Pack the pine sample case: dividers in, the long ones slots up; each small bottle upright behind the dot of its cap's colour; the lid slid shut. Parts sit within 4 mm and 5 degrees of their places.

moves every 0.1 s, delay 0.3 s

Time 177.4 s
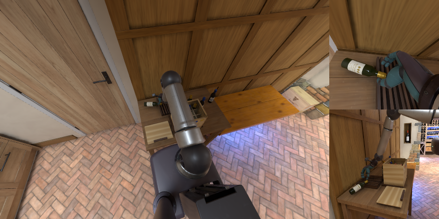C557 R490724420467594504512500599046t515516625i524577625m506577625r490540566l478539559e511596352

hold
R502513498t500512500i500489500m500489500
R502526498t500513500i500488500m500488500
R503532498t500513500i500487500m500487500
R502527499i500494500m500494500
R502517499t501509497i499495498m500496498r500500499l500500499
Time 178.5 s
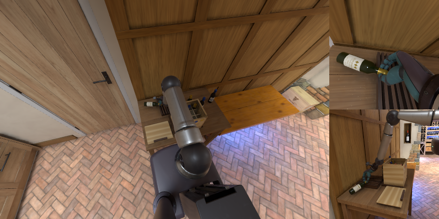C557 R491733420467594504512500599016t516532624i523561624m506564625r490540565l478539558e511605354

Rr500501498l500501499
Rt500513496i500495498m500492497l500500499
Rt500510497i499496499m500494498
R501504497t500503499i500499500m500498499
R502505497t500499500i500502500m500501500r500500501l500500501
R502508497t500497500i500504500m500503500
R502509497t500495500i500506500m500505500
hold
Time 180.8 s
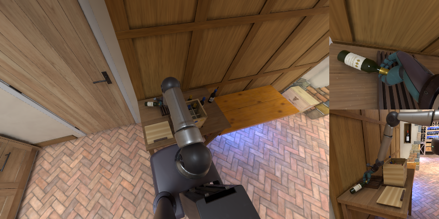C557 R492736419468595504512500599017t515531624i523564625m506562624r490540564l479539558e511607354

Rr500500497
Rr500500497l500500498
hold
Rr500501498l500500498
hold
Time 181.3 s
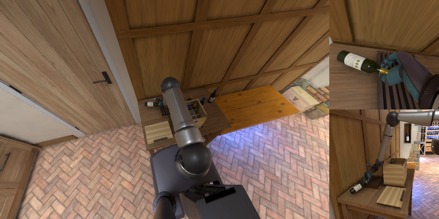C557 R492736419468595504512500599017t515531624i523564625m506562624r490540560l479540554e511607354

hold
R498495499500500498500r499501499l500501499
R495489499499499496500
R492483500499499493500t503525490i499487496m499487495r499501499
R490478501499499492500t503527489i498486495r500501499l500501499
R488476501499499491500t503525490i498487496
R486474502499499490500t503527489i498486495r500501499
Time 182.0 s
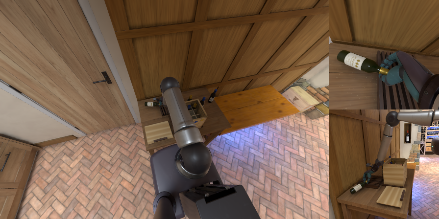C557 R491735419469595504512500599017t515531624i523564625m506562625r490541557l479541552e509607353

R483473502499499489500t503528489i498485495m500486494
R480472503499498488500
R477472503499498487500
R475472504499498487500
R472473504499498486500
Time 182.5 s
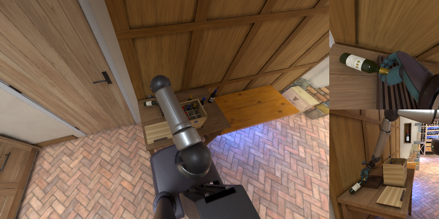C557 R487727420481598502510500599016t515531624i523564625m506561625r490543556l478542551e497599348

R470474504499498486500
R467476504499499486500
R466479504500499486500
R465482505500499486500
R464485505500498486500
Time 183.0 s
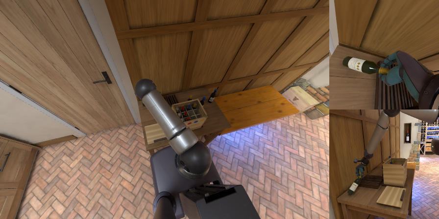C557 R478717422499600499508501600016t515531624i523564625m507561625r490543556l478542551e480597337

R464488505499498486500
R466491504499498487500
R468493504499498488500
R469495503500498489500
R472498503500499489500
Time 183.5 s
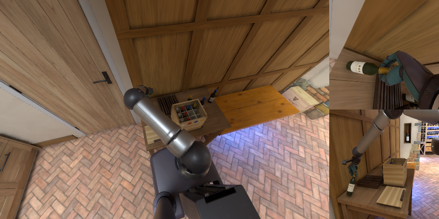C557 R465710424519598499506500600015t515532624i523564625m507560624r490543556l478542551e469603329

R474499503500499490500
R477500503500499491500
R481501502500499493500
R488501501
hold
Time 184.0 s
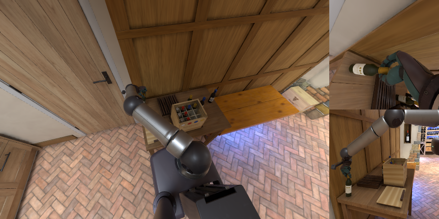C557 R453708426535594498504500600015t514532624i523564625m507560624r490543556l478542551e467614327

Rt506527489i498484494m499489495
R501501499500500500500
hold
hold
hold
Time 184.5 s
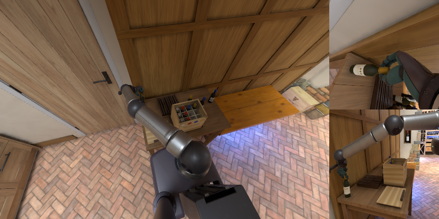C557 R448708427541591498503500600015t514532624i523564625m506560624r490543556l478542551e469622329

R499501499500500499500
R495501498
R492502498500500498500
R492502497500500498500
R495502497500500498500
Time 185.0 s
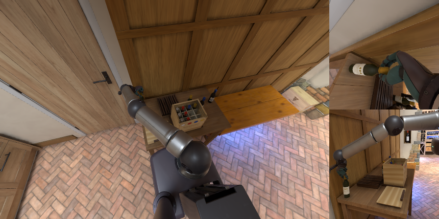C557 R448708427541591498503500600014t514532624i523564625m506560624r490543556l478542551e469622329

hold
hold
hold
hold
R504492499
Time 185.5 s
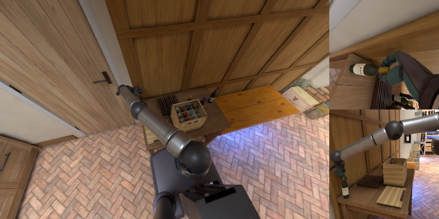C557 R444708426544590499503500600014t515532624i523564625m506559624r490543556l478542551e471628330

R506481498
R513464495
R521448491500501500500
R531440485500502500500
R539438481500503500500
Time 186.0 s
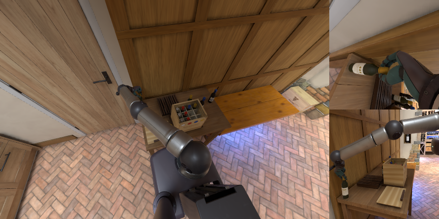C557 R445707425544590498503500600015t515532624i523564625m506559624r490543556l478542551e470626330

R544438480500504499500
R545438479500505499500
R546439479500506499500
R548441478500506499500
R551444477500506499500
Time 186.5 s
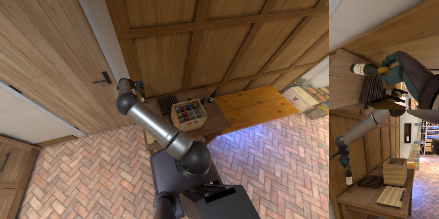C557 R456686421544590497506500600014t516532624i523564625m506559624r490543556l478542551e464598320

R553448476499506499500
R557454475499506499500
R560459473499506498500
R564466471500506498500
R566471470500506499500
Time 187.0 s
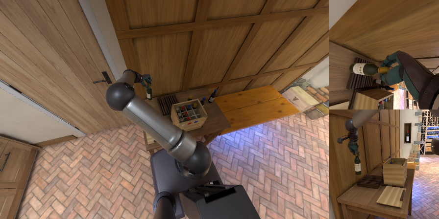C557 R474664413545589494513500599014t516532624i523564625m506559624r490543556l478542551e467575311

R568478469500506499500
R569485469499506499500
R570491469499506499500
R570496469499506499500
R570499468500506499500
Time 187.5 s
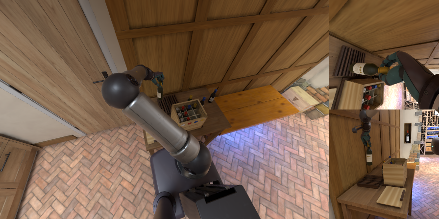C557 R498650402546588490521500598014t516532624i523564625m506559624r490543556l478542551e474559302

R570501468500505499500i498483494m499491496
R571501468500505499500
R571501468499506499500
R571501468499506499500
R570502468500506499500
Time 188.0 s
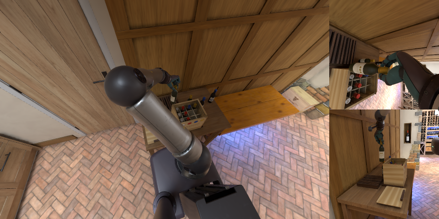C557 R525649390546588486529500596014t516532624i523564625m506559624r490543556l478542551e480551299

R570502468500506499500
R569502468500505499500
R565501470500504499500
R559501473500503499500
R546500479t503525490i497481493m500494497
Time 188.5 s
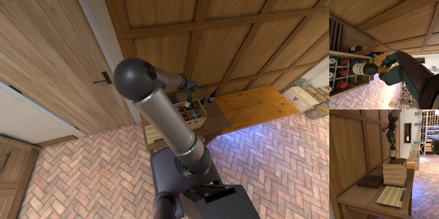C557 R553650377546587482536500593014t516532624i524564625m505558624r490543556l478542551e487548301

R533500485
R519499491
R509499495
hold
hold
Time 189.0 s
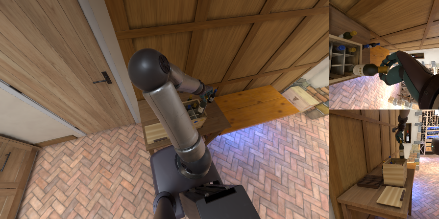C557 R574651368546587480540500592013t516533623i524565625m505557624r490543556l478542551e494546306

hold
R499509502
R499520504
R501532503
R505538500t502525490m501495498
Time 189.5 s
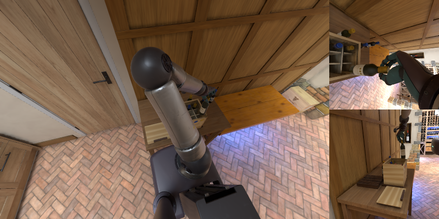C557 R576651367546587480540500592013t516533623i524565625m505557624r490543556l478542551e495545307

R506536497
R506530495
R504522496
R502517497
R501511498
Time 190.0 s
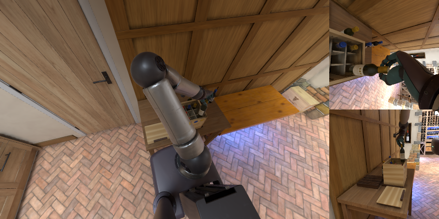C557 R577662368546586480540500592013t516533623i524565625m506557624r490543556l478542551e491555317

hold
hold
hold
Rt504524490i497480492
hold
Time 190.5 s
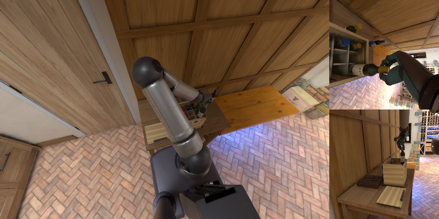C557 R578669367546587480540500592013t515534623i524565625m506558624r490543556l478542551e489561323

R500501498
R500495498
R500487498
R500473499499500500500
R499461500
